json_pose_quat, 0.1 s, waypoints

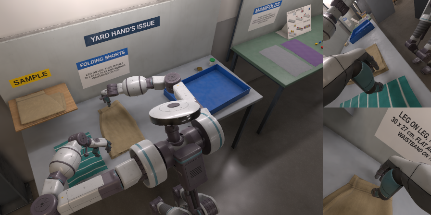R 900 98 881, 0 0 -100, 100 2 0, 37, tips 21 29 153, 30 87 155, 6 87 154. L 469 318 894, 1 -1 -100, -7 100 -1, 49, tips 21 -23 153, 30 -93 155, 6 -93 155. Base. Camera -496 492 2328, 57 -38 -73, -53 -85 2
{"right": {"position": [0.900, 0.098, 0.881], "rotation": [0.000, -0.700, -0.715, 0.001], "gripper": 0.037, "thumb": [0.021, 0.029, 0.153], "index": [0.030, 0.087, 0.155], "middle": [0.006, 0.087, 0.154]}, "left": {"position": [0.469, 0.318, 0.894], "rotation": [0.006, -0.036, 0.999, -0.006], "gripper": 0.049, "thumb": [0.021, -0.023, 0.153], "index": [0.030, -0.093, 0.155], "middle": [0.006, -0.093, 0.155]}, "base": [0.000, 0.000, 0.000]}

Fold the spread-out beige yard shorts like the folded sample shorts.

{"right": {"position": [0.901, 0.096, 0.879], "rotation": [-0.001, -0.696, -0.718, -0.001], "gripper": 0.038, "thumb": [0.022, 0.029, 0.154], "middle": [0.006, 0.087, 0.155]}, "left": {"position": [0.469, 0.317, 0.894], "rotation": [0.003, -0.036, 0.999, -0.012], "thumb": [0.021, -0.023, 0.154]}, "base": [-0.001, 0.000, 0.000]}
